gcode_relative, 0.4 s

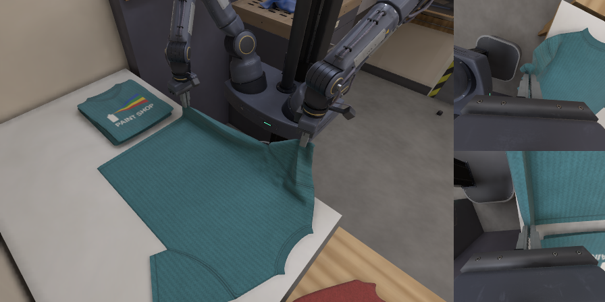R 357 -228 74, 0 0 -100, 100 0 0, 4. L 297 274 167, 0 0 -100, 97 25 0, 3. Base. Camera 867 484 756, -48 -45 -75, -69 73 0

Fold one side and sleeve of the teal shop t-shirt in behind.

T1 G91 G1 X-5.4 Y0.0 Z-6.0 A0.0 B0.0 C0.0 S0.0
T2 G91 G1 X-20.8 Y0.0 Z-28.4 A0.1 B-0.2 C2.2 S0.0
